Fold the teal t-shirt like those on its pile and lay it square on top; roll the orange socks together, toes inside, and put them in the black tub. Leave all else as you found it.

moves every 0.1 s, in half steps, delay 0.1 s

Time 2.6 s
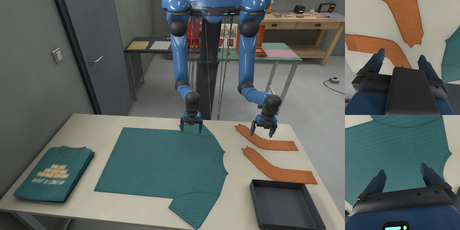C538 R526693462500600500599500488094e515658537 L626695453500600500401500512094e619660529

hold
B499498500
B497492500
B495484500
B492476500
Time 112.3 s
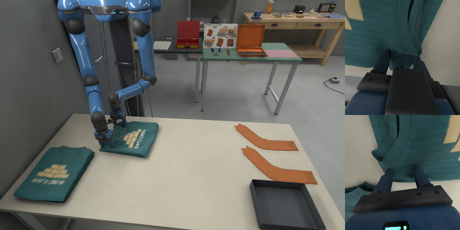C538 R395723460500600500599500486057e365647532 L404723510501600500401501515064e457661569

hold
hold
hold
L502496502500500504495
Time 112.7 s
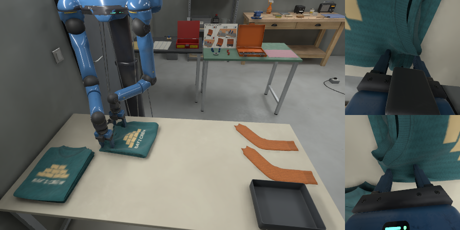C538 R395723460500600500599500486057e365647532 L403723510501600500401501515064e457661569

L504490504499500508490
L503492506499500512500
L501492506499500512490
L496494504497500510496
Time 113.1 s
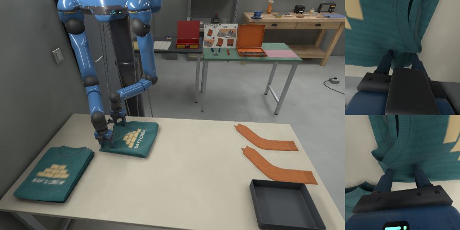C538 R395723460500600500599500486057e365647532 L404722511495600499401495515054e459661571

L490496505497500510491
L482498504497500512500
L476498504497500512495
L474498506497500512500
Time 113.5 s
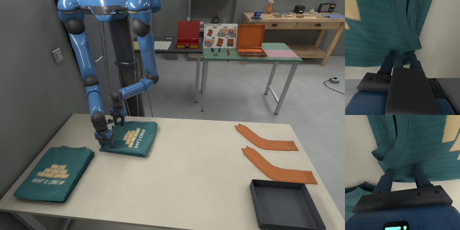C538 R395723460500600500599500486057e365647532 L401721512486599497402487515040e461661574

L474498506497500514497
L474498504499500514500
L478500504499500512497
L478500504497500510500
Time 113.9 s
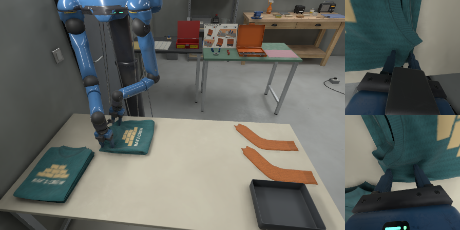C538 R395723460500600500599500486057e365647532 L395720513477597496404478515034e462661575

L480500504497500510497
L480498504499500510500
L480500504499500508497
L482500504497500508500
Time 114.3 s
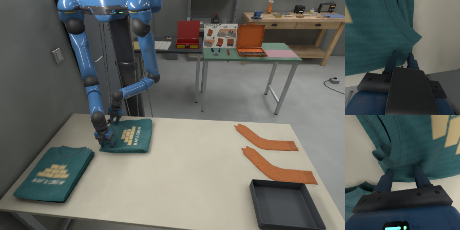C538 R395723460500600500599500486057e365647532 L391720514470595494406471516029e463660576

L484500503499500508500
hold
hold
hold
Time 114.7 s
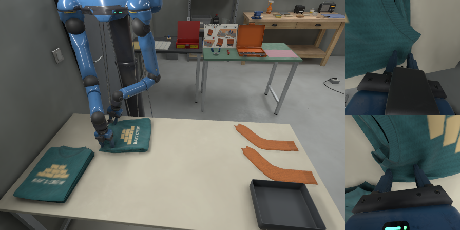C538 R395723460500600500599500486057e365647532 L389720515466594493407467516029e464660576

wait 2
L504482500501496494505
L512464499503494488510
L518462496505492486500
L524468496507488485514
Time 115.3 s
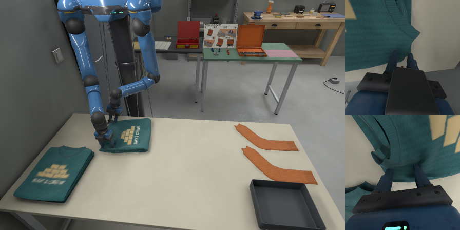C538 R395723460500600500599500486057e365647532 L390715515472596493405473513029e463660575

L532474495507484485500
L544480494505482486505
L555484491505482486500
L565484490507480487504
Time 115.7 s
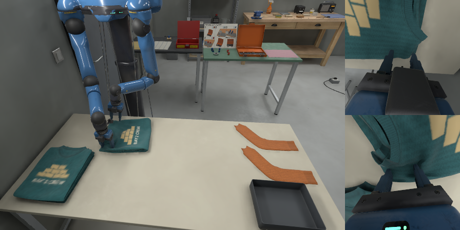C538 R395723460500600500599500486057e365647532 L399710513483598495401483500047e462661575

L573486487507478485500
L577490487507478483505
L577492487507478485500
L575496487505478486500
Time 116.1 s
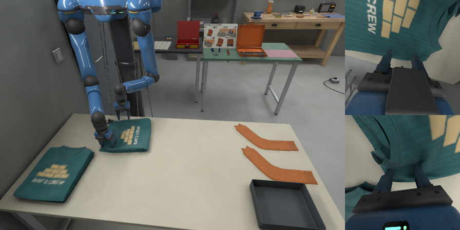C538 R395723460500600500599500486057e365647532 L415707511494600498402494483056e462660578

L571502488503476490500
L569508490502472496503
L567516490500472498500
L559520489500474498500
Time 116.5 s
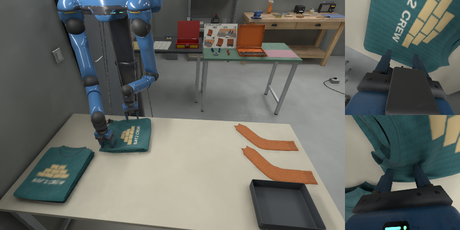C538 R395723460500600500599500486057e365647532 L430708508499600500407499464059e460660581

L545526492500478498500
L530530493498480500500
L518538496500484500500
L510542499500490500500
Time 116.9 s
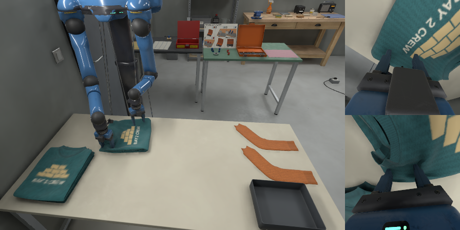C538 R395723460500600500599500486057e365647532 L439714506499600500414499449059e457659584

L504528500
hold
hold
hold
hold
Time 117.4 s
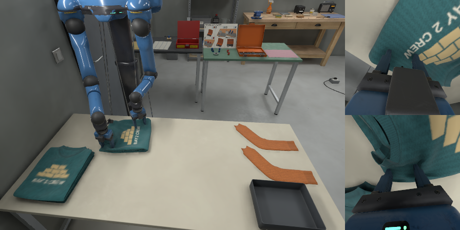C538 R395723460500600500599500486057e365647532 L440719506499600500416499446059e457659585

hold
L500502498
L500504498
hold
L500502500
L500504500
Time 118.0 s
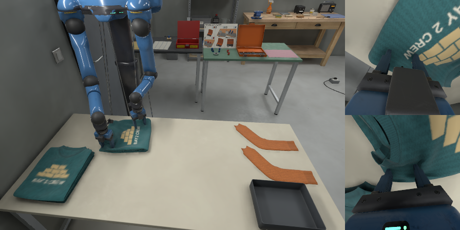C538 R395723460500600500599500486057e365647532 L440720506499600500416499446059e457659584

hold
L500502500
L500504500
hold
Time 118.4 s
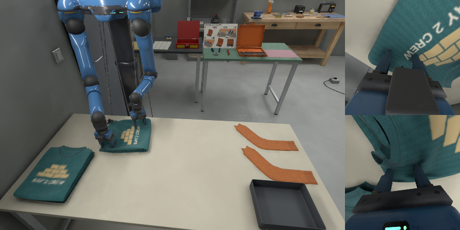C538 R395723460500600500599500486057e365647532 L440720506499600500416499446059e457659584

hold
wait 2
R500502500 L498504500
R500504500 L498506500
L500506500
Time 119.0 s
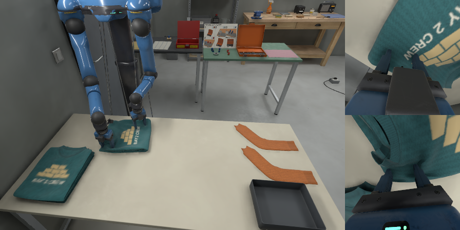C538 R395723460500600500599500486057e365647532 L440721506499600500416499446059e457659584

hold
hold
R500504500
L500502500
R498502502
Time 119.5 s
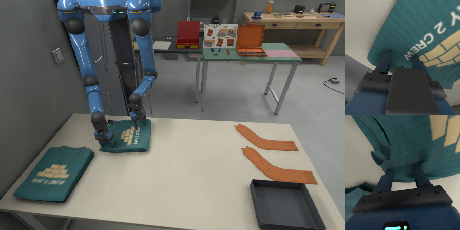C538 R395723460500600500599500486057e365647532 L440722506499600500416499446059e457659584

R495504507 L502502498500504500500
R491504511500502500500 L504502496500508500500
R487504513500504500500 L506502495500510500500
R485504515500504500500 L506502495500512500500
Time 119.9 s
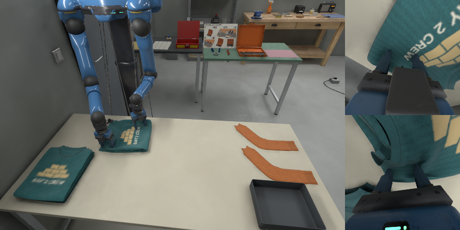C538 R394723461500600500599500485057e364648533 L441722506499600500414499450059e457659584

R485504517500506500500 L506502495500512500500
R484504522502506502500 L505502493500514498500
R484504524502506502500 L507502493500516498500
R484504526500506500500 L507502491500518500500
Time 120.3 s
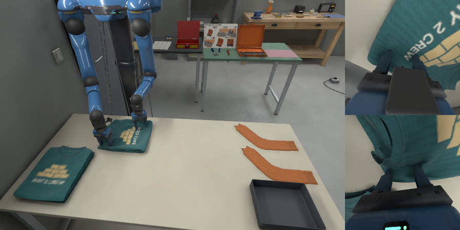C538 R391723465500600500598500481058e362651538 L442723505500600500409500459059e456660583

R483504530500506500500 L507502491500518500500
R481504532502506500500 L507502489500520500500
R481504532502508500500 L507502489500522500500
R481504534502512500500 L505502488500522500500
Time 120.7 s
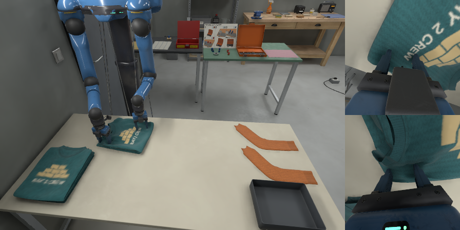C538 R387723471500600500597499476058e359654544 L444723503500600500404500473059e455660582

R481504538502518502500 L505502486500522500500
R483504540500524502500 L505502486500524500500
R484504542500526500500 L503502486500526500500
R484504544502526500500 L503502484500526500500
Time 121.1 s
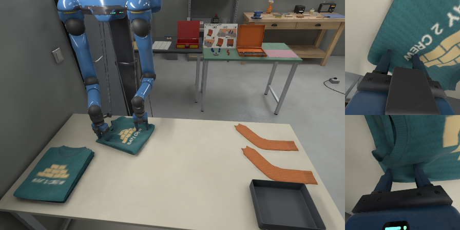C538 R384723479500600499593500462058e356657552 L445723500500600500400500490059e455660579

R486504543502526500500 L503502484500526500500
R488504543502528500500 L500502482500528500500
R490504545502528500500 L498502480500528500500
R490504547500528500500 L496504480500528500500
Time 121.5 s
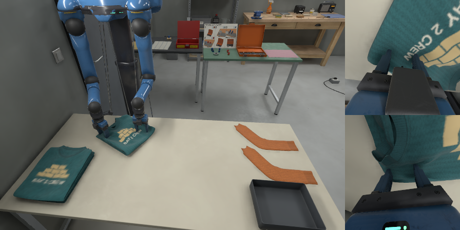C538 R381723488500600500583500444058e352660561 L445723496500600501401500511059e454661575

R492504549500530500500 L494504482500528500500
R494504549502530500500 L492502483500528502500
R496504549502528500500 L492502481500530502500
R498504546502528500500 L490504479498530500500
